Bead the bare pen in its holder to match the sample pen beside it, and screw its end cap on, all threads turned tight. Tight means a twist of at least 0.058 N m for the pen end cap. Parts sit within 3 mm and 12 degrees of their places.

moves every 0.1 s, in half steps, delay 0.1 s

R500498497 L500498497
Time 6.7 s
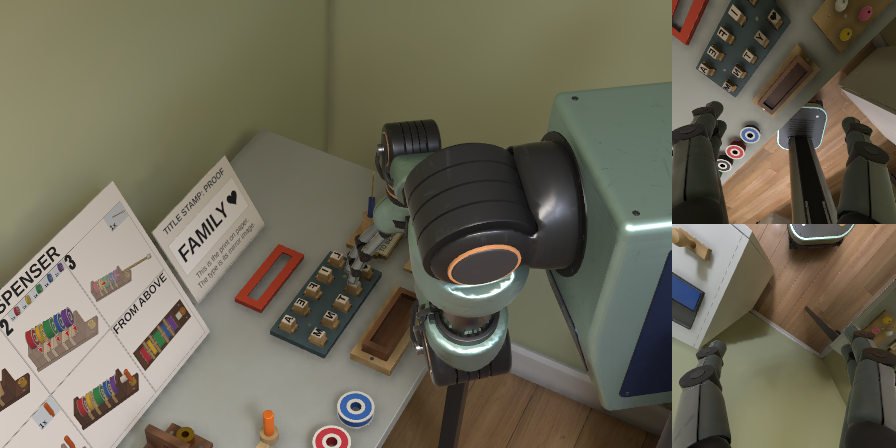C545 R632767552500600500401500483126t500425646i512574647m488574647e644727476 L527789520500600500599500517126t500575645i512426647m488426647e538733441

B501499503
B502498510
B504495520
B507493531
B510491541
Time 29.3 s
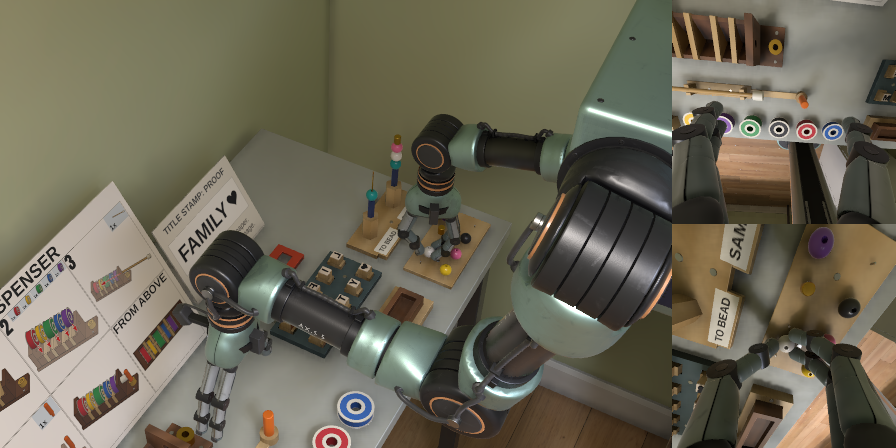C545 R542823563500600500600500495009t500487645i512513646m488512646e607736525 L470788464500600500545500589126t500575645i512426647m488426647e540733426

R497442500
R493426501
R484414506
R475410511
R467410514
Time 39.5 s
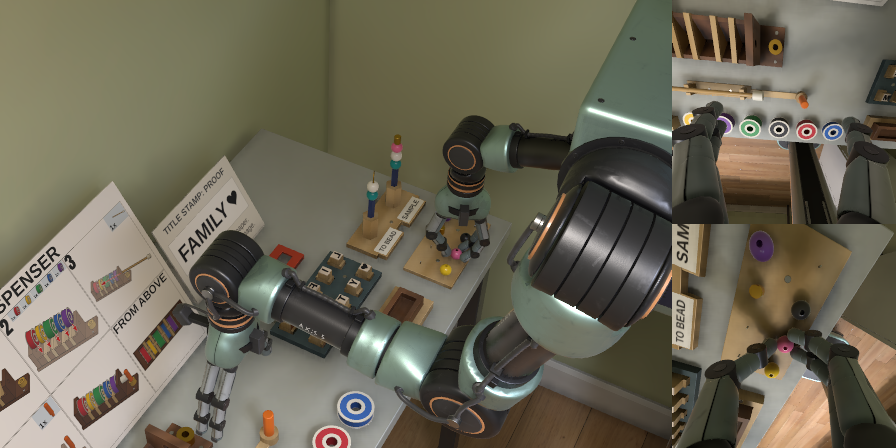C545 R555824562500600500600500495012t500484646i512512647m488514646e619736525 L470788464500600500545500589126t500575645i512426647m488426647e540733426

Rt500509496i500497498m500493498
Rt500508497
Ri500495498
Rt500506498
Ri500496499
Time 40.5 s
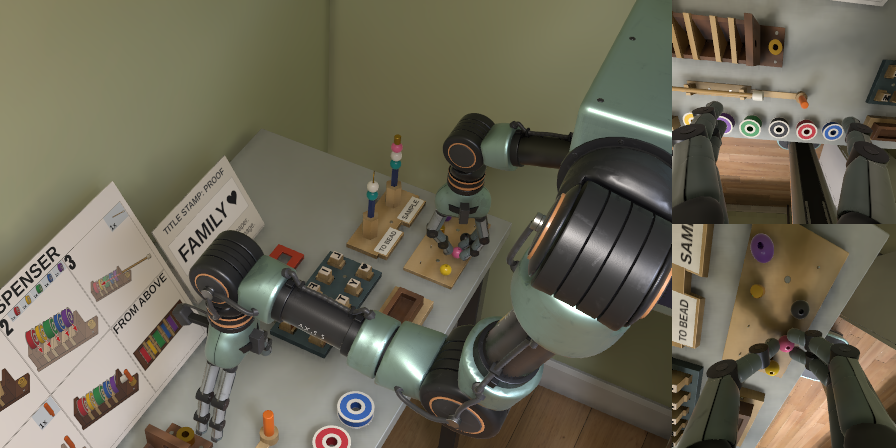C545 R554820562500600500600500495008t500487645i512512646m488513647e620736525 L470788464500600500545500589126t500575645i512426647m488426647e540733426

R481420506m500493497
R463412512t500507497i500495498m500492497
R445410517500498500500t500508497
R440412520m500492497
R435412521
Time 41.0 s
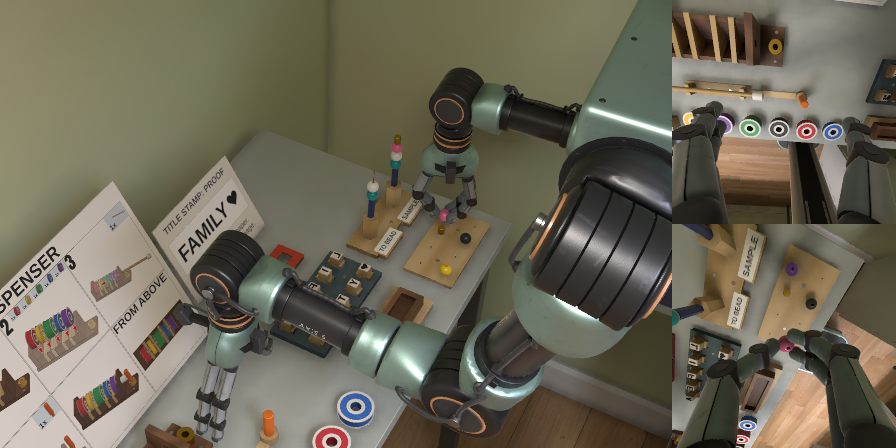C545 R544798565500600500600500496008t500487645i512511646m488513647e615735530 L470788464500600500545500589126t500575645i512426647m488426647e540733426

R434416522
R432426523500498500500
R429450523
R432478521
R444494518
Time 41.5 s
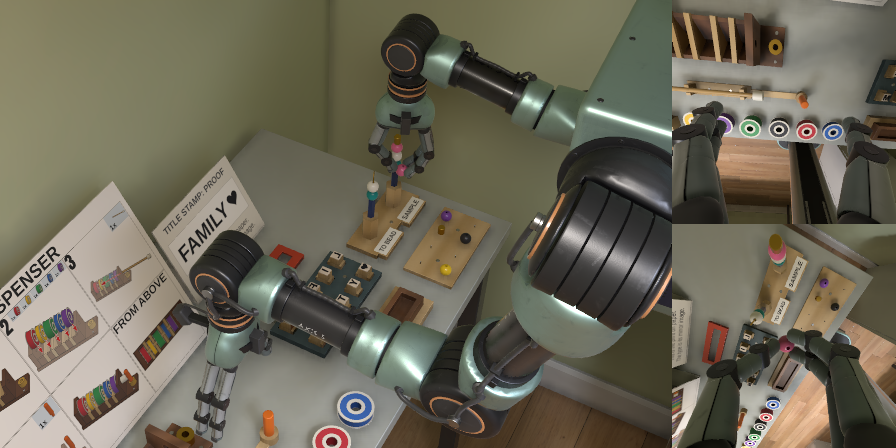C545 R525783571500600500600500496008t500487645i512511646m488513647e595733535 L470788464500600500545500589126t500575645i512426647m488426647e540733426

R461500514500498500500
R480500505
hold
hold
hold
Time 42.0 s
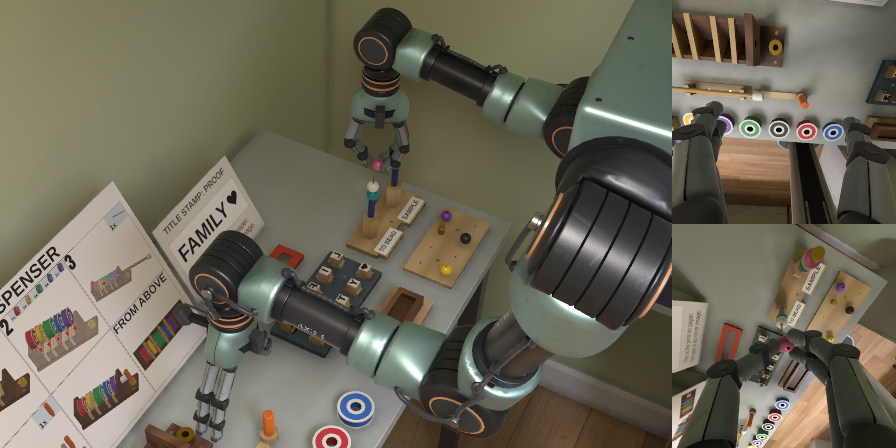C545 R519783573500600499600500497008t500487645i512511646m488513647e589731535 L470788464500600500545500589126t500575645i512426647m488426647e540733426

R503500500501500499500
R498502504502500493500t500507497m500491496
R494502505502500487500
R491500505502500485500
R491500505504500483500
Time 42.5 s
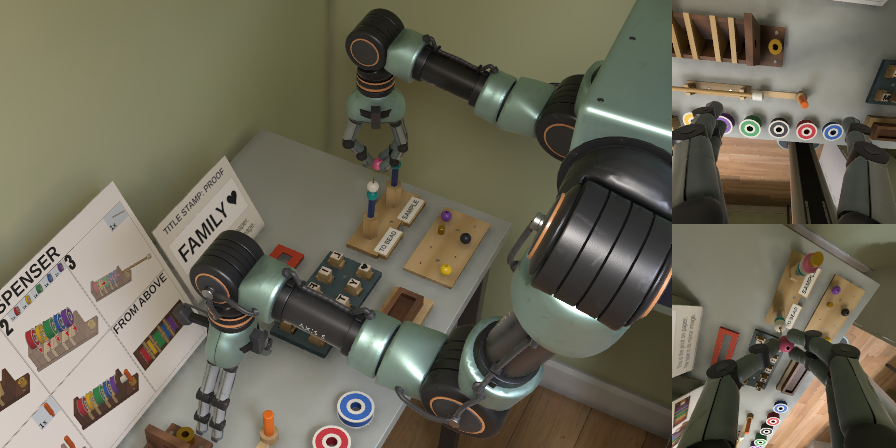C545 R519784575508600501600492497008t500487645i512511646m488512646e584729535 L470788464500600500545500589126t500575645i512426647m488426647e540733426

R496504504504500483500
R499508501502500485500
R499508499502500487500
R501506499500500492500
R501506499500500497500
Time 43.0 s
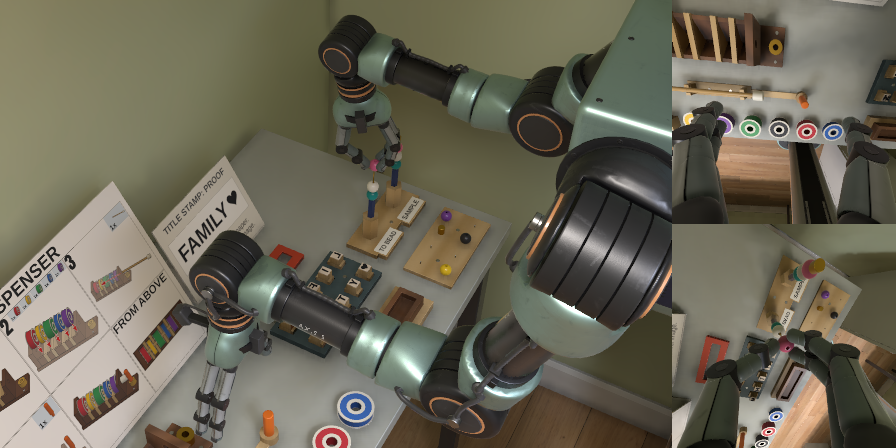C545 R518786576520598503598480497008t500487645i512511646m488512646e576726535 L470788464500600500545500589126t500575645i512426647m488426647e540733426

R503508497
R502508496
R501504499t500505499i500498500m500493498
R501500499
hold
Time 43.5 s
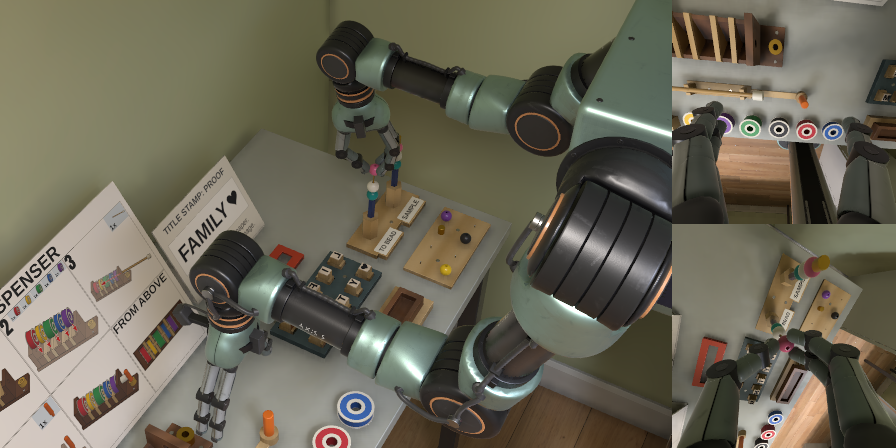C545 R518788575521598503598480497009t500486646i512511646m488512647e575726535 L470788464500600500545500589126t500575645i512426647m488426647e540733426

Ri500497499
R501500499
R501510499
R501518499
R500518497
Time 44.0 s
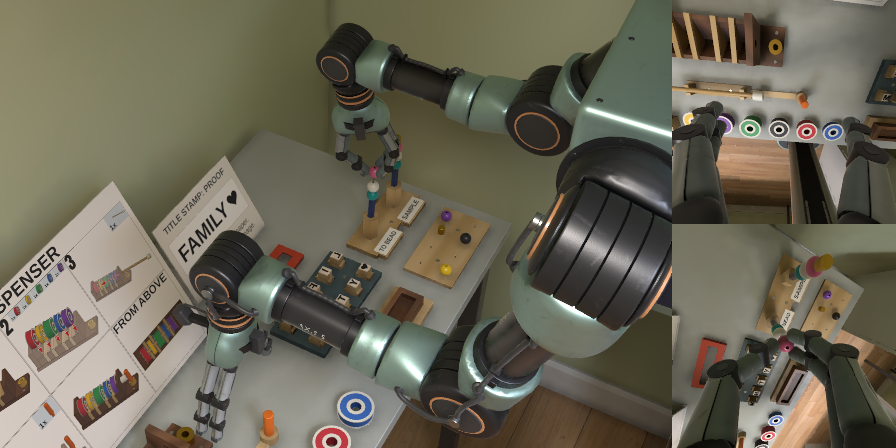C545 R518790575521598503598479497008t500486646i512511646m488512647e575726535 L470788464500600500545500589126t500575645i512426647m488426647e540733426

R500512497
R501506499
hold
hold
hold
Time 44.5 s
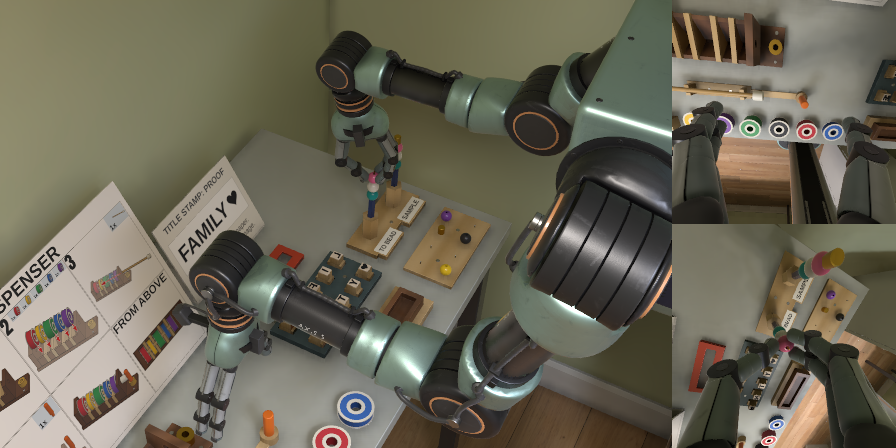C545 R518792575521598503598480497008t500486646i512511646m488512647e575726535 L470788464500600500545500589126t500575645i512426647m488426647e540733426

Rt500503499i500499500m500497499
Rt500501500i500499500m500499500
Rt500498500i500502500m500501500
Rt500497500i500503500m500503500
Rt500496500i500504500m500504500
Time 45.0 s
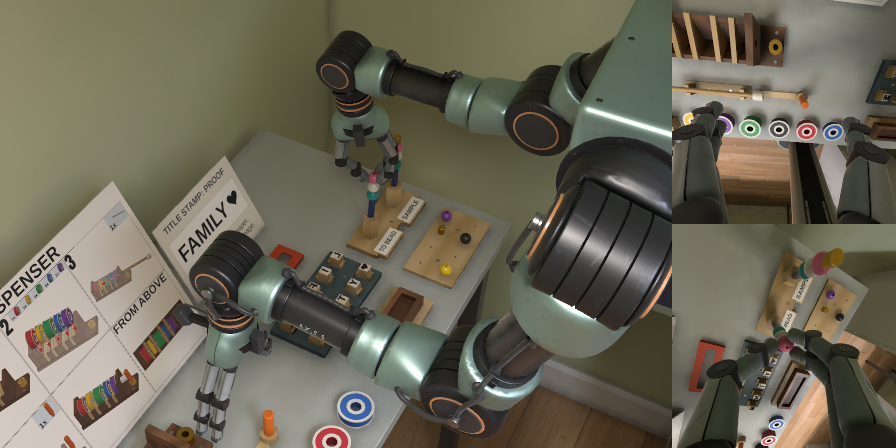C545 R518792575521598503598480497012t500484646i512513646m488514647e575726535 L470788464500600500545500589126t500575645i512426647m488426647e540733426

Rt500492500i500508500m500508500
Rt500494500m500506500
Rt500497499
hold
hold
R503488497t500502500i500499500m500498500
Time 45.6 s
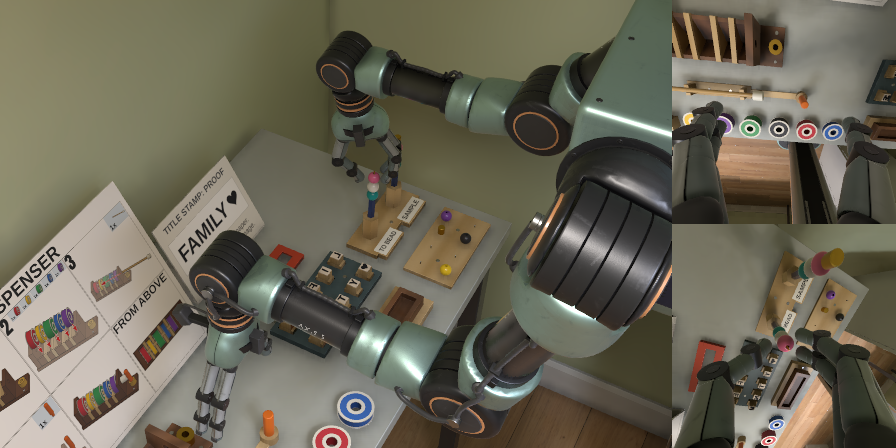C545 R518792575521598503598480497026t500478646i512520646m488521647e575726535 L470788464500600500545500589126t500575645i512426647m488426647e540733426

R503470497t500505499i500496499m500495499
R513454499t500501500i500499500m500499500
R534448499500500503500t500503499i500497499m500496499
R558474499500500506500t500502500i500498500m500498500
R572514499500498508500i500499500
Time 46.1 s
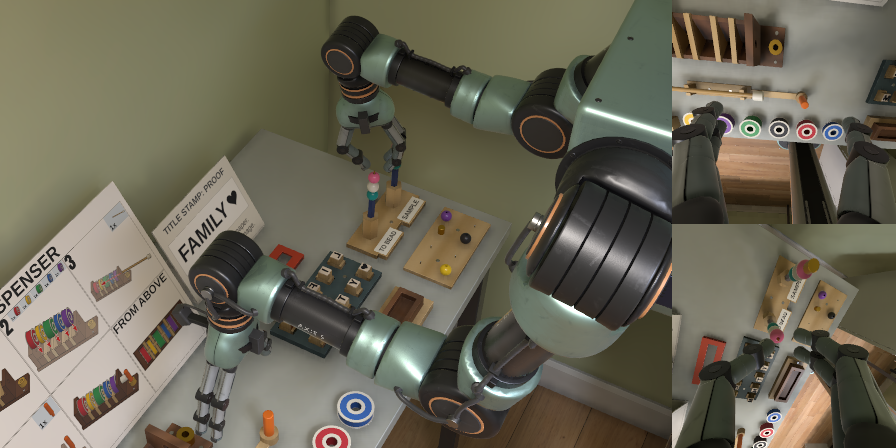C545 R522784575519598503598481497019t500481645i512518646m488517646e583729535 L470789464500600500545500589126t500575645i512426647m488426647e540733426

R575550500498498510500t500504499i500497500m500496499
R571568501497498511500t500500501i500501500m500499500
R562574500497500511500t500503499i500498499m500497499
R561576499498500513500t500499501i500500501m500501501
R555572499498498513500
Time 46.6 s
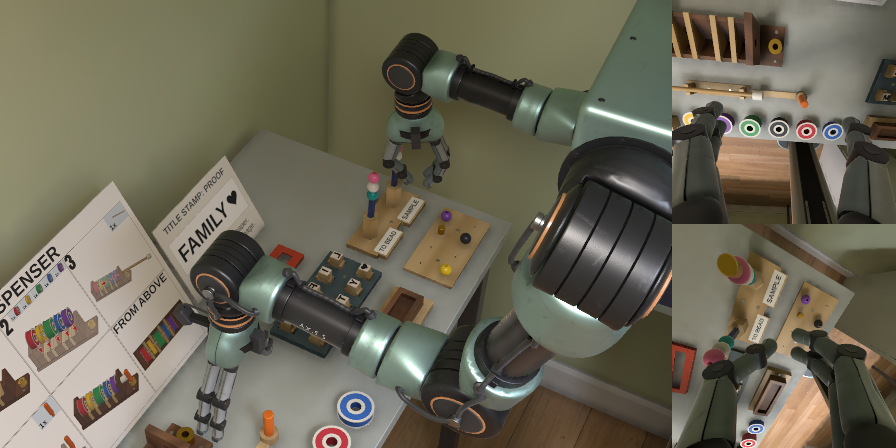C545 R540799576509600501600491498014t500484645i512516646m488514646e605734536 L470788464500600500545500589126t500575645i512426647m488426647e540733426

R547566498499498511500i500500501
R534558499499498511500m500501500
R518542500500498508500
R511528498500500506500
hold
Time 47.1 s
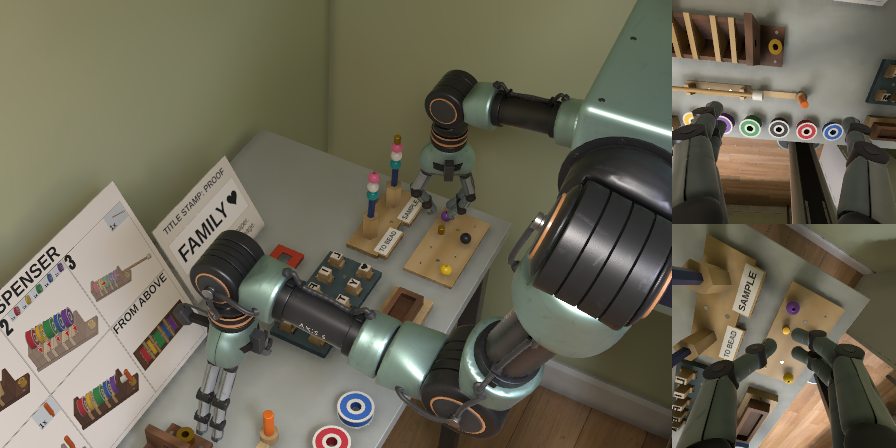C545 R549815577500600500600500500016t500483646i512516647m488516647e613734536 L470788464500600500545500589126t500575645i512426647m488426647e540733426

hold
hold
R501498499
R501504499
R500514500
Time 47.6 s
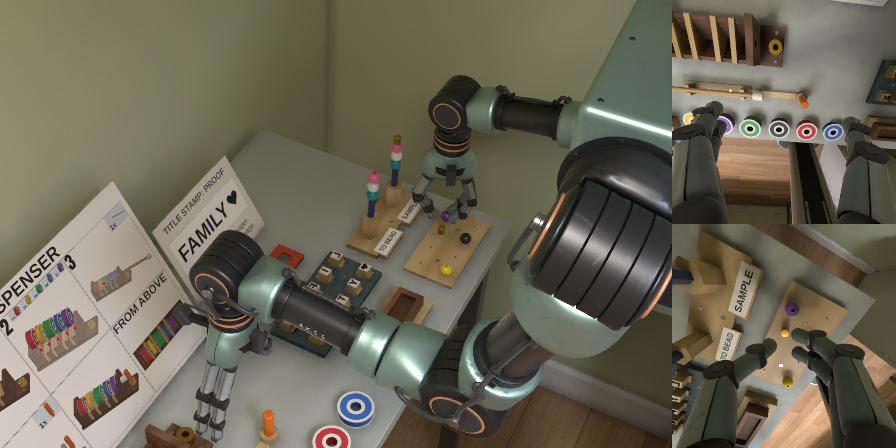C545 R549816577500600500600500500016t500483646i512516647m488516647e614734535 L470788464500600500545500589126t500575645i512426647m488426647e540733426

R499526499
R499534499
R499530499
R501520499
R503508497
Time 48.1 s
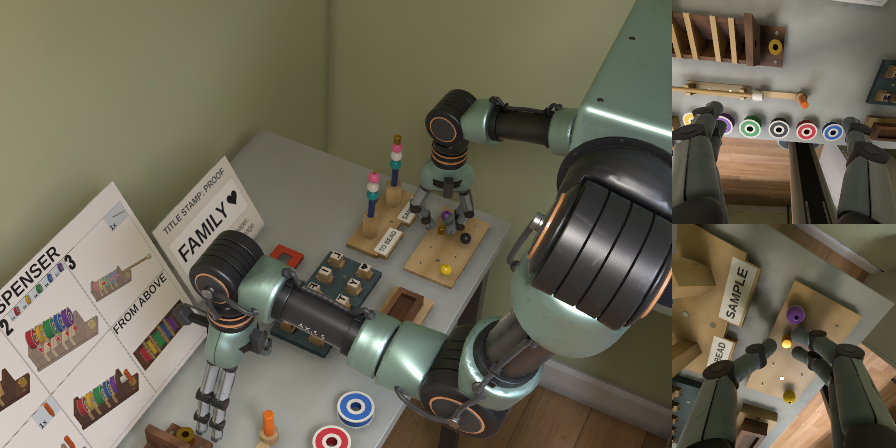C545 R549824577500600500600500500016t500483646i512516647m488516647e610734535 L470788464500600500545500589126t500575645i512426647m488426647e540733426

R501502499
hold
hold
Rt500505500i500495500m500495500
hold
Rt500505500i500495500m500495500
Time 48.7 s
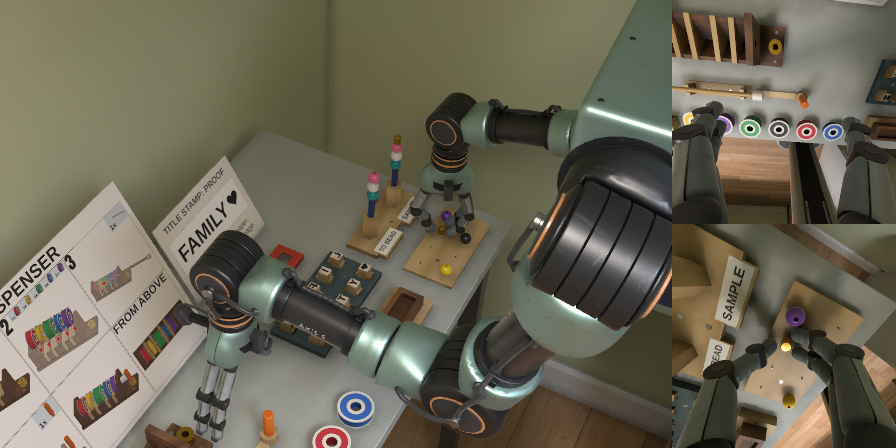C545 R549824577500600500600500500012t500485646i512514647m488514647e609734535 L470788464500600500545500589126t500575645i512426647m488426647e540733426

Rt500505500i500494500m500495500
Rt500505500i500495500m500495500
Rt500501500i500494500m500499500
Rt500503499i500498499m500497499
Rt500506497i500498498m500495497
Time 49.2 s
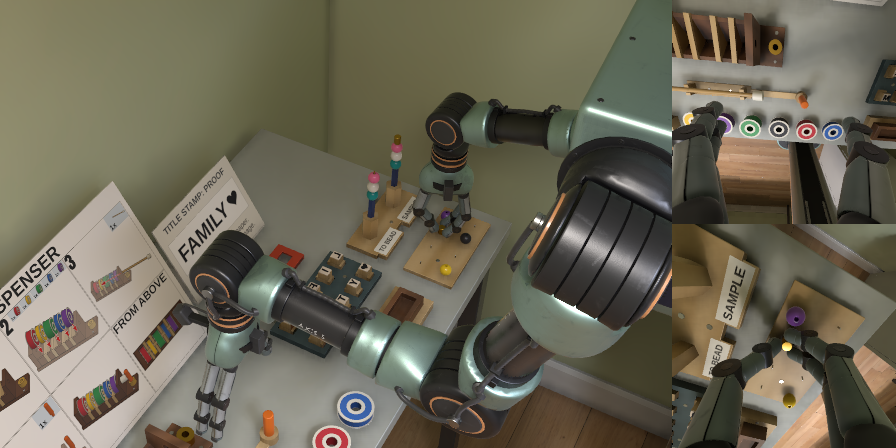C545 R549824577500600500600500500003t500489646i512507647m488511648e609734535 L470788464500600500545500589126t500575645i512426647m488426647e540733426

Rt500505498i500500499m500496498
Rt500505498i500499499m500495498
hold
hold
R501492499
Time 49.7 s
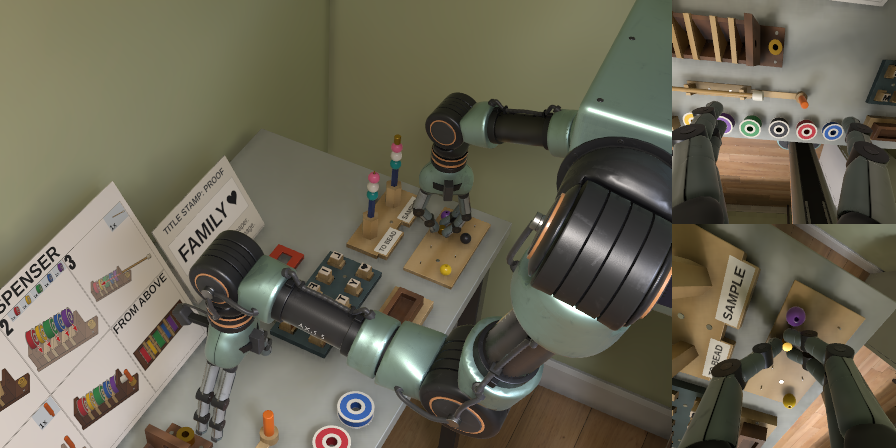C545 R549824577500600500600500500001t500490646i512507646m488510647e609734535 L470788464500600500545500589126t500575645i512426647m488426647e540733426

R501488499
R501482499
R501476499
R501474499t500505498i500498500
R500472497
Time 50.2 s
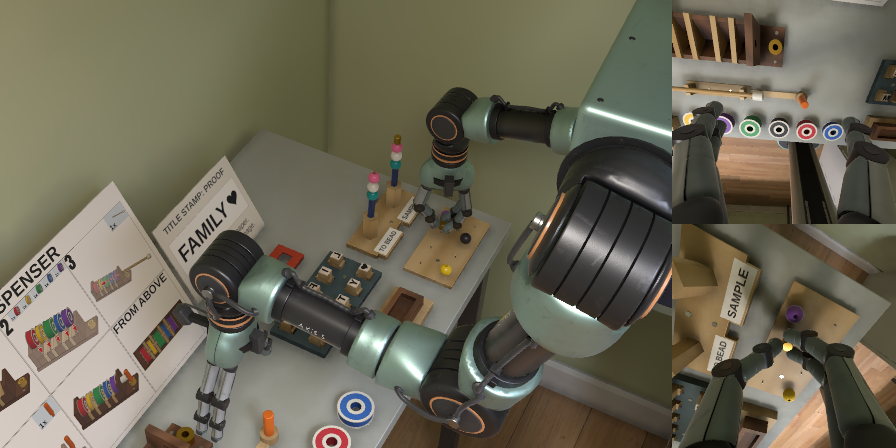C545 R549820577500600500600500500001t500490646i512507646m488510647e612734535 L470788464500600500545500589126t500575645i512426647m488426647e540733426

R500470497500494500500
R500472497500488500500
R499472499500474500500
R499472499500458500500m500494498
R499472499500448500500
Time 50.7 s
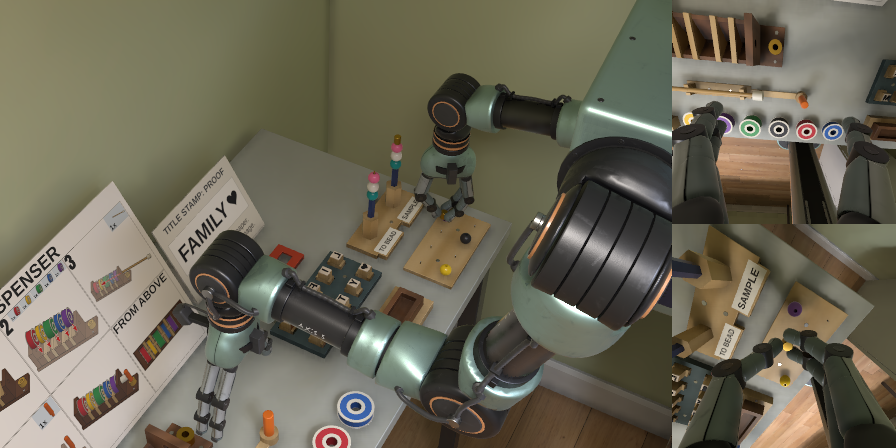C545 R549813577500600500599500514001t500491646i512507647m488510647e614733536 L470788464500600500545500589126t500575645i512426647m488426647e540733426

R497470497500442500500
R496470498500438500500
R496472498500436500500
R496472498500434500500
R494472497500430500500
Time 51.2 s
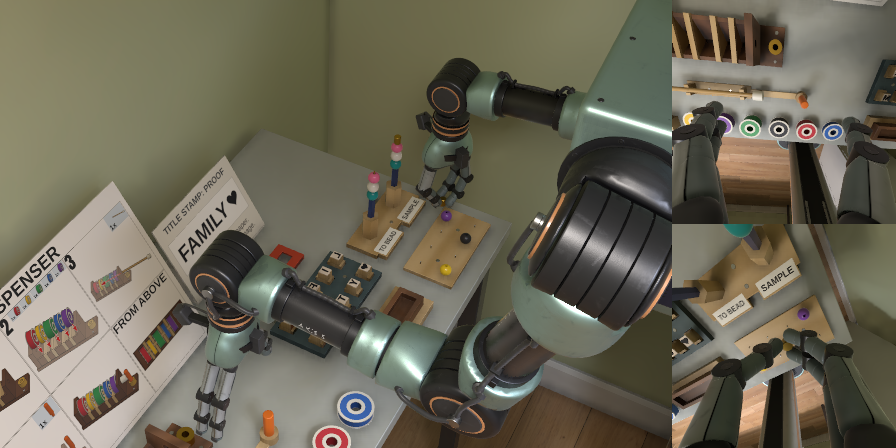C545 R548806577500600500577500564001t500491646i512507647m488510647e616733537 L470788464500600500545500589126t500575645i512426647m488426647e540733426

R494472497500426500500
R494472497500424500500
R496470498500422500500
R496472498500422500500
R496472498500418500500
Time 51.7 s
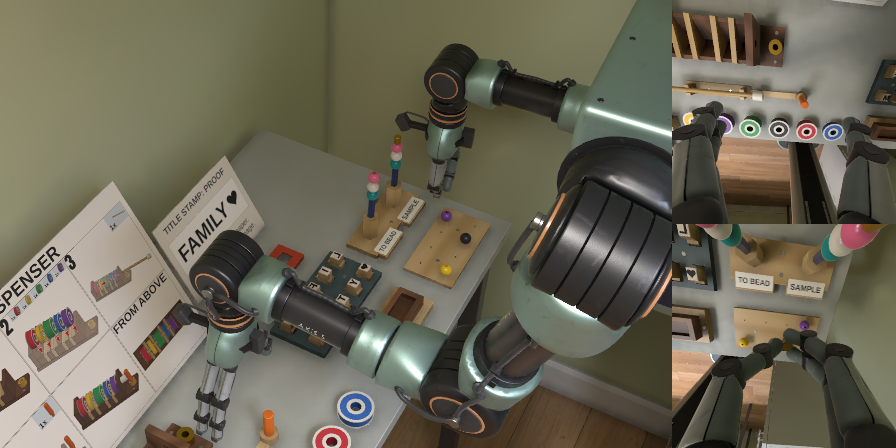C545 R546799576500600500518500598001t500491646i512507647m488510647e616732538 L470788464500600500545500589126t500575645i512426647m488426647e540733426

R496472498500416500500
R496472498500416500500
R496472496500414500500
R494472497500412500500
R494472497500414500500
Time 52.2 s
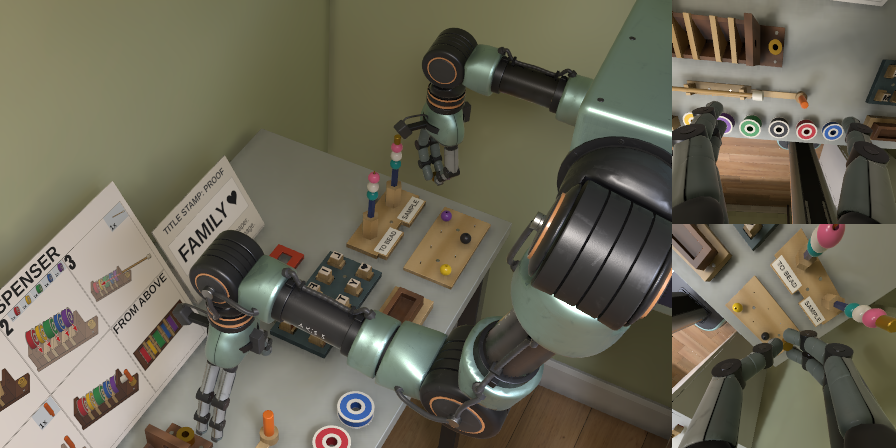C545 R544791576500600500437500578001t500491646i512507647m488510647e616732540 L470788464500600500545500589126t500575645i512426647m488426647e540733426

R494470497500412500500
R494472497500412500500
R493474498500410500500
R490474498500410500500
R486476496500414500500
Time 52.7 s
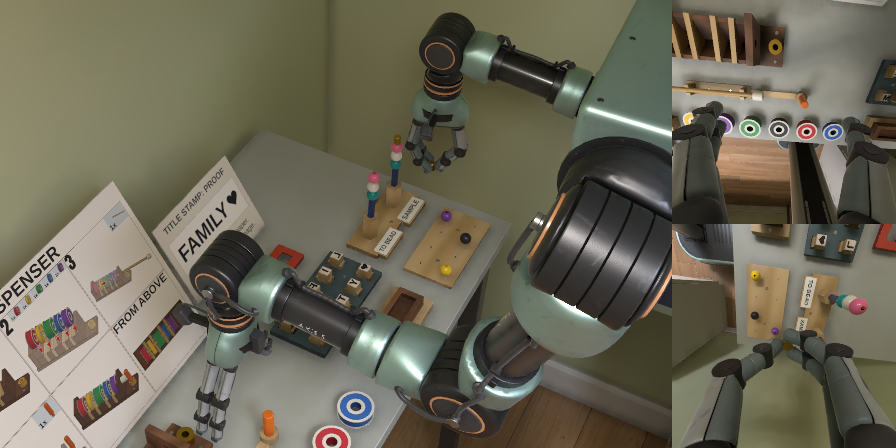C545 R542785576500600500400500508001t500491646i512507647m488510647e614731541 L470788464500600500545500589126t500575645i512426647m488426647e540733426

R482480495500412500500
R479484495500412500500
R476488495500414500500
R475492496500416500500
R475496496500418500500
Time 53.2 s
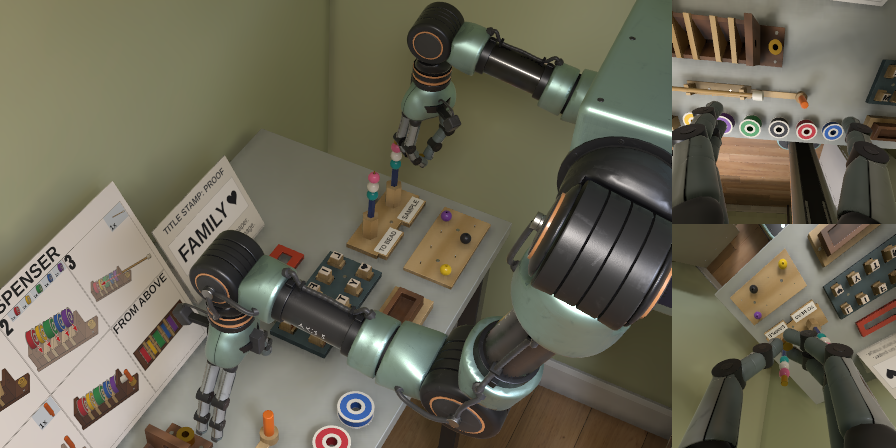C545 R536781575500600500424500435001t500491646i512507647m488510647e607732540 L470788464500600500545500589126t500575645i512426647m488426647e540733426

R475500493500418500500
R475500493501420501500
R476502495500424500500
R475502496501424499500
R476502495501428501500
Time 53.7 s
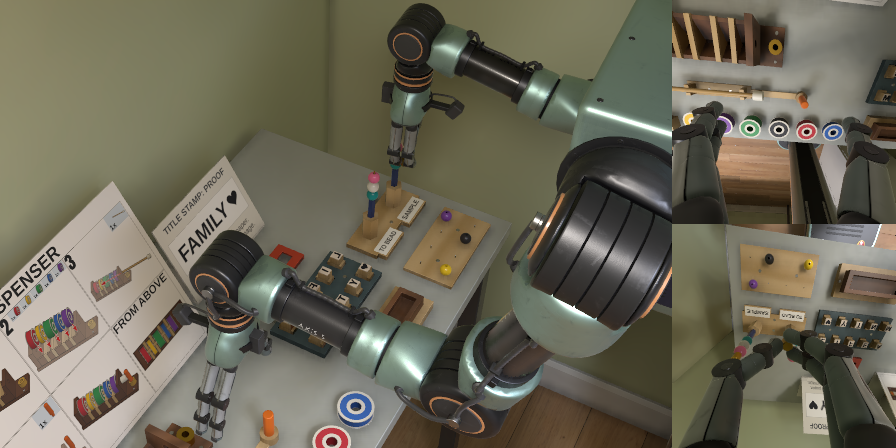C545 R530782574500600499480499402001t500491646i512507647m488510647e599732537 L470788464500600500545500589126t500575645i512426647m488426647e540733426

R475500496501430501500
R475502496500436500500
R475502496500438500500
R475502493501440501500
R476502495501444501500
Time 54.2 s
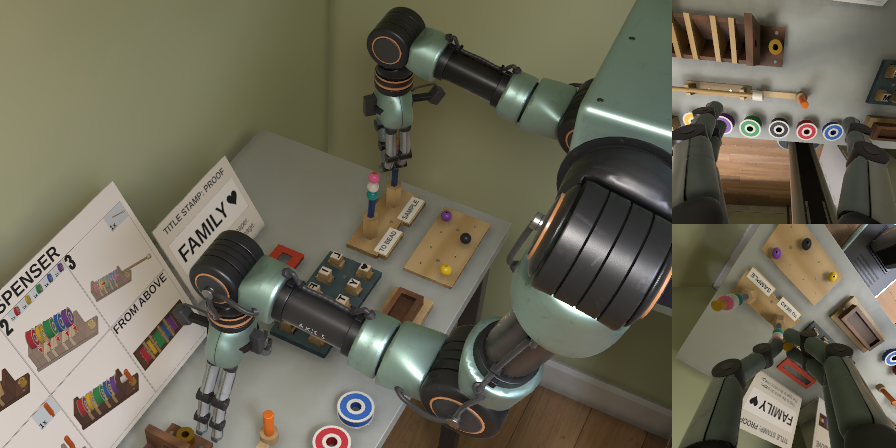C545 R523783573500600500540500408001t500491646i512507647m488510647e592732535 L470788464500600500545500589126t500575645i512426647m488426647e540733426

R478500496500452500500
R483500496500464500500
R486500496500478500500
R492500497
R496498498
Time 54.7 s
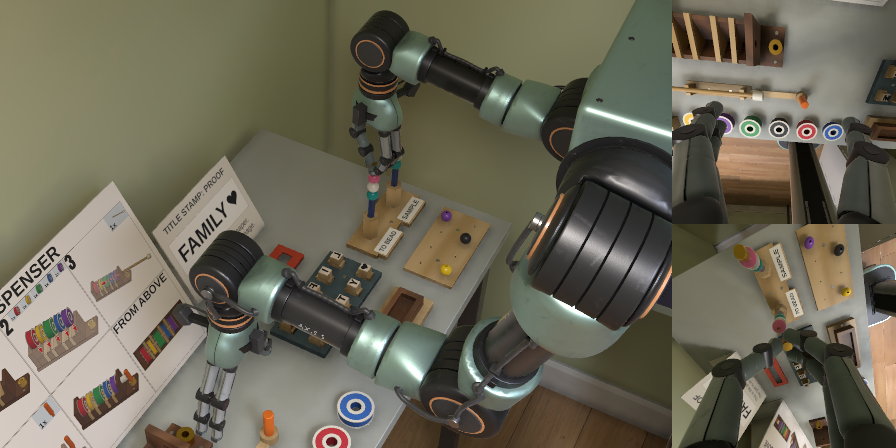C545 R517784573500600500568500427001t500491646i512507647m488510647e587731534 L470788464500600500545500589126t500575645i512426647m488426647e540733426

hold
hold
hold
R503498503
R504500507
R505500509
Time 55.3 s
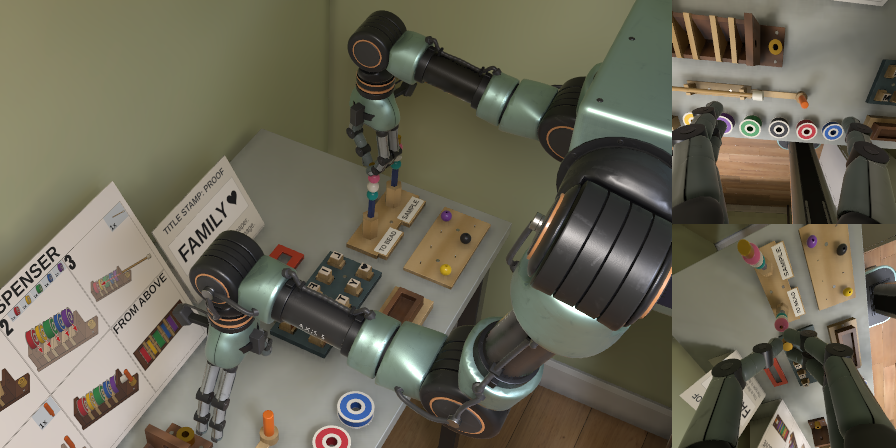C545 R517784574500600500568500427001t500491646i512507647m488510647e587731535 L470788464500600500545500589126t500575645i512426647m488426647e540733426

R505502509
R505502509
R505502509
R504504504
R503506500
